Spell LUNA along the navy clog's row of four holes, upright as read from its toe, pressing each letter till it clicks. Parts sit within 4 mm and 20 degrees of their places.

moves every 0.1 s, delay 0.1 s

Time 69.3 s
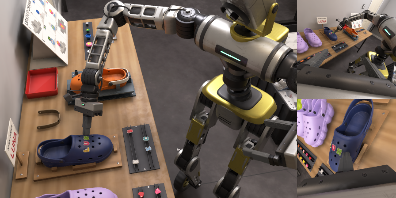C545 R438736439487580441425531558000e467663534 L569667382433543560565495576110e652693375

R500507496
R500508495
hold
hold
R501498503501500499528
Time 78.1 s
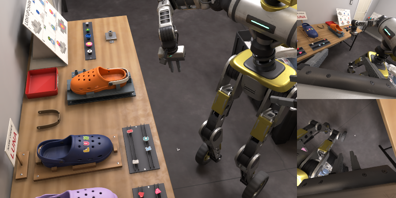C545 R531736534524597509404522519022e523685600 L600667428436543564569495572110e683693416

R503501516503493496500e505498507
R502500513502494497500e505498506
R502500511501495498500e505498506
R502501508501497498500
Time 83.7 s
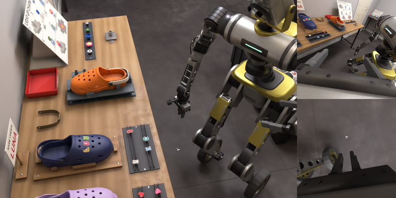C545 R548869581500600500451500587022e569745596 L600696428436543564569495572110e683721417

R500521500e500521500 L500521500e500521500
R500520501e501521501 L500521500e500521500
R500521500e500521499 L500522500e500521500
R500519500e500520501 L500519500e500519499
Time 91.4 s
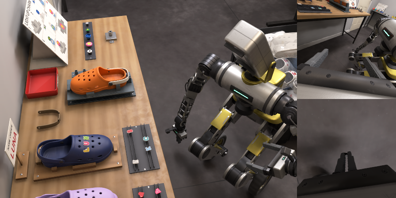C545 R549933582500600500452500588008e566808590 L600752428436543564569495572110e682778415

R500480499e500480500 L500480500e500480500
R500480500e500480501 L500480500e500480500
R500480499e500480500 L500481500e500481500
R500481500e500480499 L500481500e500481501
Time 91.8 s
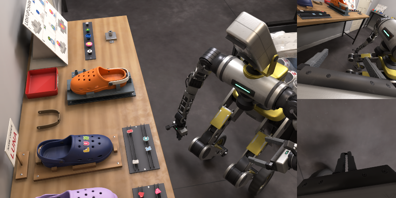C545 R548924582500600500452500587008e566799590 L600743428436543564569495572110e682770415

R500480500e500480500 L500480500e500480500
R500480500e501479500 L500479500e500480500
R500480500e500480500 L500480500e500480500
R501481500e500480499 L500481500e500480500
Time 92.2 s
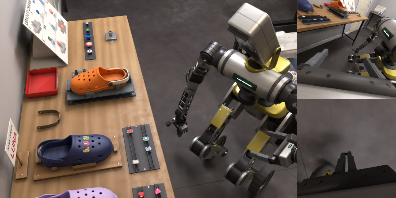C545 R549915582500600500452500588008e566791590 L600734428436543564569495572110e682761415

R500480500e500480499 L500481500e500480500
R500480500e500480499 L500480500e500480501
R500480500e499480499 L500480500e500480501
R500479500e500479501 L500479500e500479500
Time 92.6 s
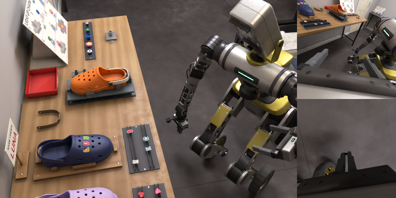C545 R549908582500600500452500588008e566784590 L600727428436543564569495572110e682754415

R500479500e500479501 L500479500e500479500
R500480500e500479500 L500480500e500480500
R500480500e500480499 L500480500e500480500
R500479500e501479501 L500479500e500479500
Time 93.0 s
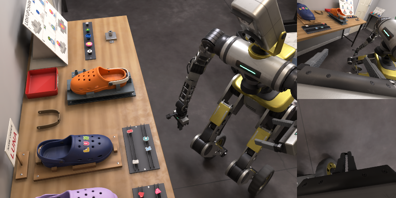C545 R548898582500600500452500588008e566773590 L600717428436543564569495572110e682743415

R500479500e500479501 L500479500e500479500
R500480500e500480500 L500480500e500480500
R500481500e500481498 L500481500e500481501
R500480500e500480499 L500480500e500480500
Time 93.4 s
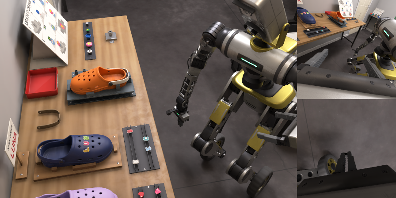C545 R549889582500600500452500588008e566764590 L600708428436543564569495572110e682734415

R500479499e500479501 L500479500e500479500
R500480500e500480500 L500480500e500480500
R500481500e500480500 L500480500e500481500
R500482500e499481499 L500482500e500482501
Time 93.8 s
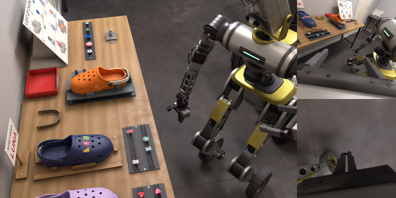C545 R549880582500600500452500588008e566756590 L600699428436543564569495572110e682726415

R500481500e499481499 L500482500e500481501
R500480500e500480500 L500480500e500480500
R500479500e501479501 L500479500e500479500
R500480500e500480500 L500480500e500480500
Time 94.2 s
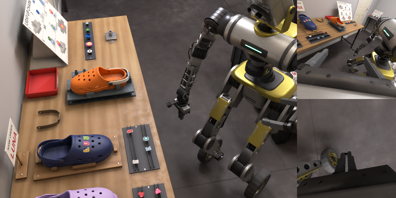C545 R549871582500600500452500588008e566747590 L600690428436543564569495572110e682717415

R500480500e500480500 L500480500e500480500
R500481500e500480499 L500481500e500481500
R500480500e500480500 L500480500e500480500
R500481499e500480499 L500481500e500481500
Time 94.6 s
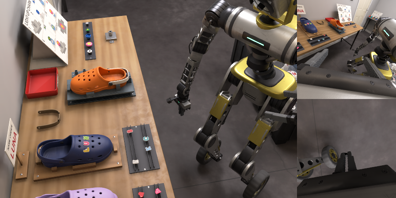C545 R549863582500600500452500588008e566738590 L600682428436543564569495572110e682708415

R500483500e499482496 L500483500e500482501
R500486500e497484491 L500486500e500484503
R500490500e498488493 L500490500e500488502
R500493500e499493498 L500493500e500493501
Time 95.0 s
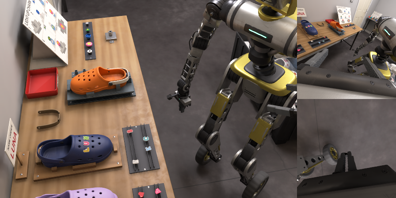C545 R549857582500600500452500587008e565732587 L600676428436543564569495572110e683702416

Re500496501
hold
hold
R499498499
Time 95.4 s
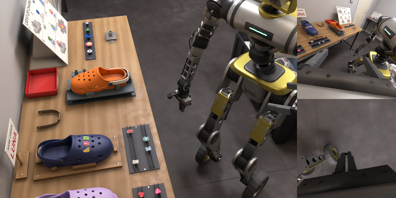C545 R549856582500600500452500588008e565731587 L600675428436543564569495572110e683701416

R496491495498497501500
R493482489497494501500
R489470482496490501500
R485462476494488502500
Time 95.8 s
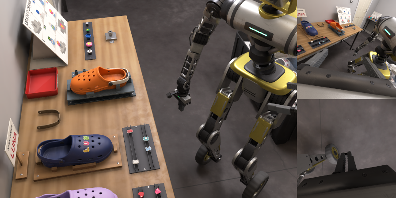C545 R546849577499600496444503583008e566726596 L600675428436543564569495572110e683701416

R484458474493486503500
R485456472493484503500
R486455471493483503500
R487455471493484503500
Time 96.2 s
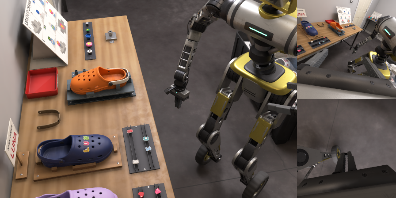C545 R539830565496599486427507568008e562715607 L600675428436543564569495572110e683701416

R488454471493484503500
R489454471492484503500
R491453470492485502500
R494452470492486500500
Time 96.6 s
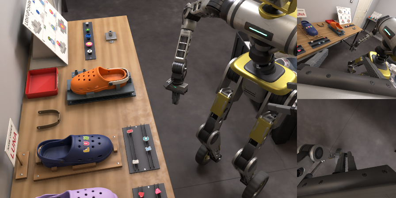C545 R534810553496597475413510548008e553704614 L600675428436543564569495572110e682701416

R497452470491487498500e464468503
R500451469491489496500
R504450470491491493500 L497499502502499498500
R508451471491493491500 L494499504504498496500
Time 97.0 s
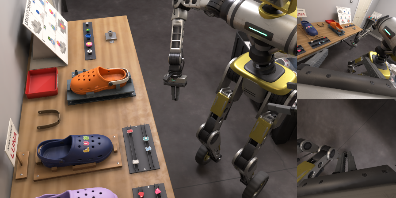C545 R534791541505593464407518533008e542694615 L600675428436543564569495572110e683701416

R512452471491496488500 L491498507507498493500
R515454472491498486500 L488498508509497491460
R516455473491499484500 L486498509511496490460
R517456473491501483500 L485497511512495489460
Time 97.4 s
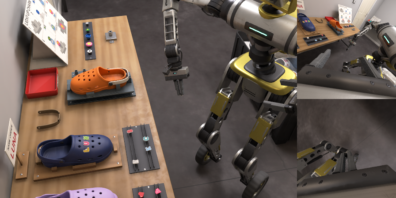C545 R540768528526584452412541523008e526676610 L595674432439542567564476573070e681697413

R518457474492502482500 L484497512513495488461
R519458474492502482500 L484498512513495488500
R518458473492502482500 L484498512513495489500
R518458473492502481500 L484498512513495489500
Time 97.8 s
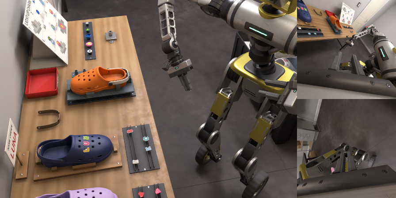C545 R548750517544568442426565519008e522670607 L588673437441540571552452570031e678694410

R516457472492502481500 L484499512513495489500
R515457471492502482500 L484499512513495489500
R513457471492502483500 L485500512513495489500
R512456470492501483500 L485500512513494490500
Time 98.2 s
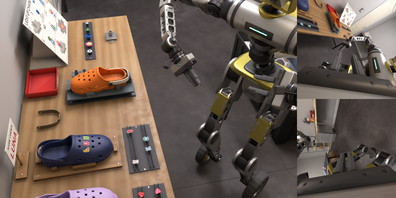C545 R554734506557550435444582513008e525677608 L582673442442536573539433563031e674694408

R510456469492501484500 L486501513514493491500
R508456468492501484500 L486501513514493491500
R506455467492500485500 L486502513514494490500
R504455466492500485500 L486502513514494491500
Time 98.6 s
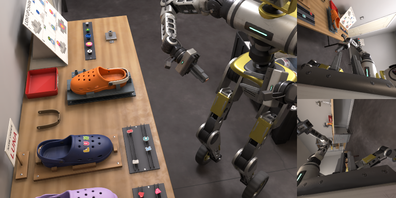C545 R558712490566524429468595502008e526696601 L575673448440529575520415549031e670695408

R503455466492501485500 L486503513514493491500
R503455466492501486500 L487503513514493491500
R502455466492500486500 L488502512513493492500
R501457467492500487500 L489502510512494493500
